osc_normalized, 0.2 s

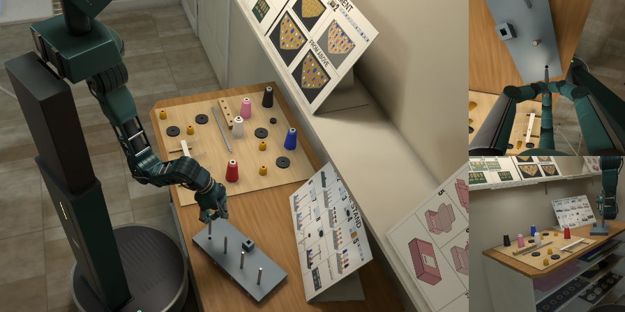R 152 -392 161, 0 1 -100, -73 68 1, 5, tips 0 -11 152, 9 5 152, -9 5 151. Base. Camera -432 -1073 1440, 48 48 -74, 74 -68 4

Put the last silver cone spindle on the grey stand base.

[-0.004, 0.002, -0.042, 0.000, 0.000, 0.000, 1.00, 0.006, -0.004, -0.001, 0.000, 0.000, 0.000, 0.000, 0.000, 0.000, 0.000, 0.000, 0.000]
